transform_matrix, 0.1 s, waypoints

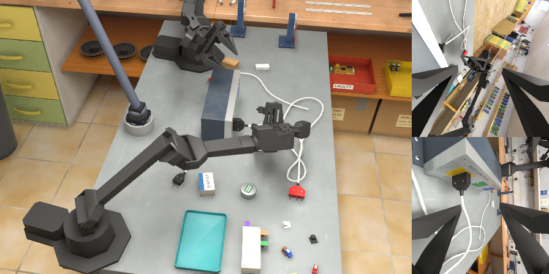R 419 9 143, -52 75 -41, -8 44 89, 57. L 281 129 258, 83 -41 -38, 48 15 87, 66. Camera 597 -1066 1107, -23 68 -69, 95 31 -1
right matrix: -0.848 -0.082 -0.523 0.419 -0.502 0.439 0.745 0.009 0.168 0.895 -0.414 0.143; gripper: 0.057
left matrix: 0.296 0.475 0.828 0.281 0.901 0.149 -0.407 0.129 -0.317 0.867 -0.384 0.258; gripper: 0.066

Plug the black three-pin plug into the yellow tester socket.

right matrix: -0.844 -0.083 -0.530 0.422 -0.507 0.450 0.735 0.005 0.177 0.889 -0.422 0.154; gripper: 0.062
left matrix: 0.299 0.473 0.828 0.281 0.900 0.149 -0.410 0.129 -0.318 0.868 -0.381 0.258; gripper: 0.065
